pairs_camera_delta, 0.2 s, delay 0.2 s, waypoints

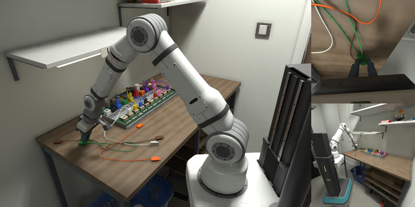R -317 154 1015, -35 73 58, -40 44 -80, 21. Base. Camera 651, -4 -88 -47

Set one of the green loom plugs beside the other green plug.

position x=+13 y=-12 z=+17 rotation rx=+0.4 ry=+11.0 rz=+5.9 grip=-21 | base forward=+0 left=+0 turn_left=+0.0
